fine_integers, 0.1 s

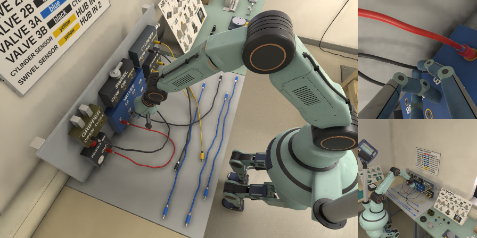R 623 57 50, 42 0 -91, 91 1 42, 15, tips 0 28 102, 9 3 148, -9 3 148. Base. Camera 312 435 787, 17 -49 -86, -94 -34 1
62347,5738,4997,19744,19857,4361,1537,0,2810,10153,892,296,14759,-893,338,14755,0,0,0

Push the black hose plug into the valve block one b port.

62284,5758,4933,19753,19861,4348,1879,0,2800,10156,-1282,69,13573,1177,-91,13568,-6,-2,0
